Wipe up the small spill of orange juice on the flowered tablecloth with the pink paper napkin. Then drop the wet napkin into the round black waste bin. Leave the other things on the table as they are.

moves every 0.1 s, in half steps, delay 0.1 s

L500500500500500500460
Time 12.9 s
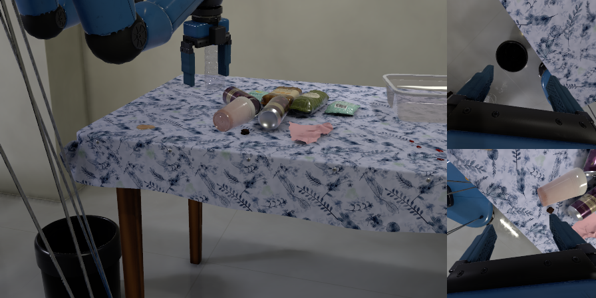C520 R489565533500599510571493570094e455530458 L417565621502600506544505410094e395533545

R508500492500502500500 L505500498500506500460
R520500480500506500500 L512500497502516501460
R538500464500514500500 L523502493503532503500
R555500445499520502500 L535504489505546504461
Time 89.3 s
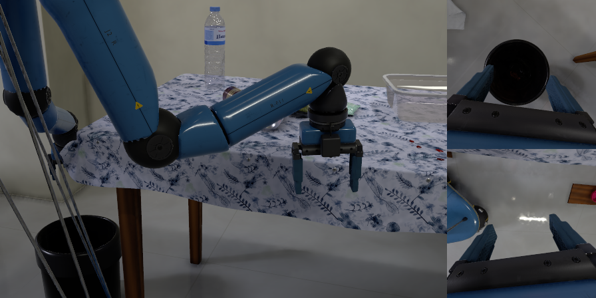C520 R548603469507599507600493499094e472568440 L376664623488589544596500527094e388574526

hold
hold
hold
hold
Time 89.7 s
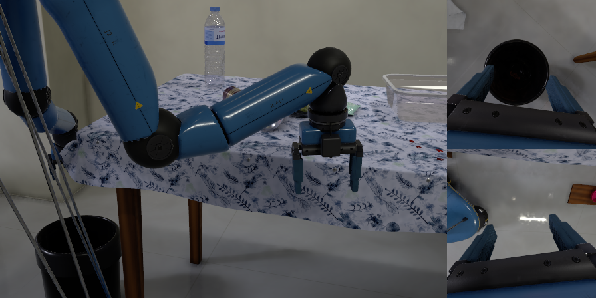C520 R548603469507599507600493499094e472568440 L376664623488589544596500527094e388574526

done
